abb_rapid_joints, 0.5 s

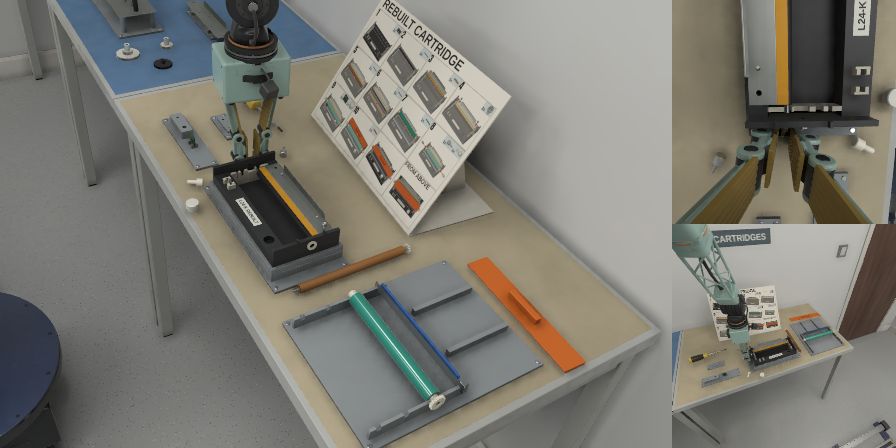R joints 23 34 117 0 29 76, 646 -259 23, 0 0 -100, -99 15 0, 15. Torso joints 15. Base. Camera 197 -1220 818, 43 62 -66, 86 -50 8
MoveAbsJ [22.7,34.0,116.8,-0.5,29.4,76.2], vmax, fine, tool0;
g_MoveTo 15.1;
Set_torso [14.6];
Set_base [0.0,0.0,0.0];

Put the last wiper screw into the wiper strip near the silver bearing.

MoveAbsJ [22.7,34.0,116.9,-0.5,29.1,76.2], vmax, fine, tool0;
g_MoveTo 7.8;
Set_base [0.0,0.1,0.0];
